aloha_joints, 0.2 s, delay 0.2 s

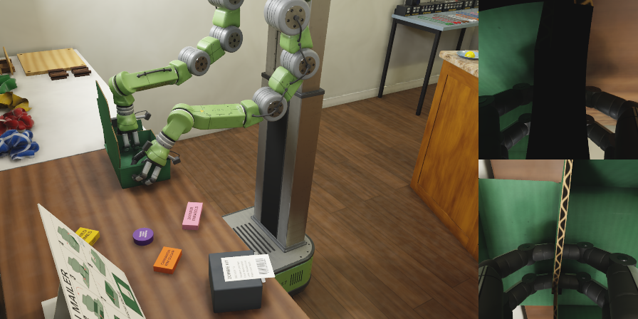R joints -12 -2 57 36 36 -112 -40, 528 -101 6, 1 0 -100, 3 100 0, 0, tips 19 -8 130, 18 5 130, -18 5 129, -18 -10 129. L joints -7 -22 46 71 16 -64 -70, 581 137 22, 64 -6 -76, 9 100 0, 7, tips 18 10 128, 18 -13 128, -18 -12 128, -18 9 128. Torso joints 731. Base. Camera 913 1332 800, -45 -74 -50, -87 50 3
[-0.130, -0.387, 0.803, 1.239, 0.276, -1.122, -1.213, 0.06, 0.018, 0.010, 0.128, 0.018, -0.013, 0.128, -0.018, -0.012, 0.128, -0.018, 0.009, 0.128, -0.214, -0.033, 0.997, 0.637, 0.631, -1.948, -0.693, 0.00, 0.019, -0.008, 0.130, 0.018, 0.005, 0.130, -0.018, 0.005, 0.129, -0.018, -0.010, 0.129, 0.731, 0.000, 0.000, 0.000]

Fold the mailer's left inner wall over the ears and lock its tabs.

[-0.142, -0.380, 0.742, 1.223, 0.198, -0.983, -1.217, 0.07, 0.018, 0.011, 0.128, 0.018, -0.014, 0.128, -0.018, -0.013, 0.128, -0.018, 0.010, 0.128, -0.215, -0.023, 0.995, 0.629, 0.636, -1.955, -0.695, 0.00, 0.019, 0.004, 0.121, 0.019, -0.014, 0.116, -0.017, -0.016, 0.112, -0.018, 0.014, 0.110, 0.730, 0.000, 0.000, 0.000]
